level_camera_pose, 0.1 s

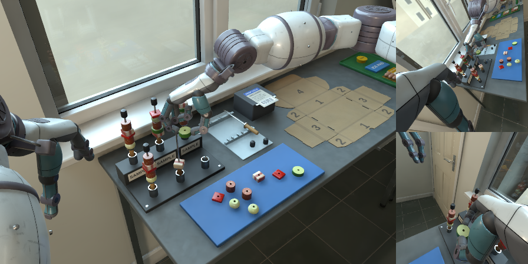R -52 571 710, -7 94 -33, -97 1 23, 15, tips 24 33 133, 26 81 136, 9 55 79. L -256 459 445, 0 100 0, -15 0 -99, 119, tips 22 14 152, 30 -130 154, 6 -130 154. Base. Camera 1576, -2 62 78, 100 3 0
R487643427493594467403501523015t500500500i500500500m500500500 L436615361500600500485500401119t500500500i500500500m500500500 B500500500

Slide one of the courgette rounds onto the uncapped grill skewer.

R483642435493594467403501523000t500503499i501494498
